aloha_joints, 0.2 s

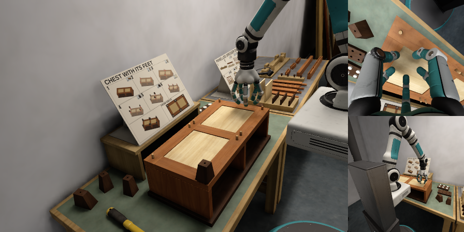R joints 13 13 129 2 41 -88, 438 -78 968, -5 3 -100, 27 96 2, 57, tips 0 -36 147, 35 -11 146, 21 29 147, -21 30 147, -34 -11 147. Torso joints 714. Base. Camera -43 878 1457, 63 -63 -46, -74 -66 -11
[0.220, 0.233, 2.250, 0.031, 0.710, -1.544, 0.36, 0.000, -0.036, 0.147, 0.035, -0.011, 0.146, 0.021, 0.029, 0.147, -0.021, 0.030, 0.147, -0.034, -0.011, 0.147, 0.714, 0.000, 0.000, 0.000]

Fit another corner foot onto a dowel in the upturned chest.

[0.353, 0.335, 2.129, 0.018, 0.758, -1.383, 0.36, 0.000, -0.036, 0.147, 0.034, -0.011, 0.147, 0.021, 0.029, 0.147, -0.021, 0.030, 0.147, -0.034, -0.011, 0.147, 0.714, 0.000, 0.000, 0.000]
